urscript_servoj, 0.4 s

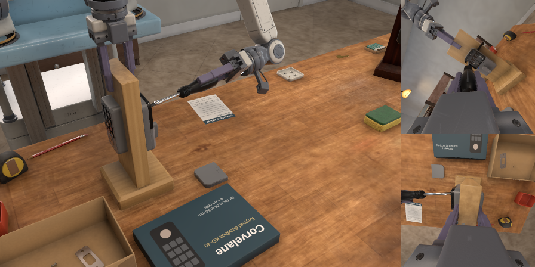R joints -24 30 88 0 62 24, 711 8 285, 1 0 -100, 0 -100 0, 35. L joints 33 63 92 67 98 152, 707 197 226, 15 -99 -3, -63 -8 -78, 29. Torso joints 726. Camera 1365 -194 649, -69 41 -60, 52 86 -1
servoj([-0.4231, 0.5270, 1.5313, -0.0046, 1.0742, 0.4268]) # right
rq_move(143) # right
servoj([0.5736, 1.1062, 1.6030, 1.1751, 1.7170, 2.6506]) # left
rq_move(164) # left
set_torso([0.726])

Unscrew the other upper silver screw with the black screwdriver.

servoj([-0.4268, 0.5350, 1.5416, -0.0019, 1.0647, 0.4252]) # right
rq_move(175) # right
servoj([0.5711, 1.1317, 1.6064, 1.1970, 1.7292, 1.5174]) # left
rq_move(195) # left
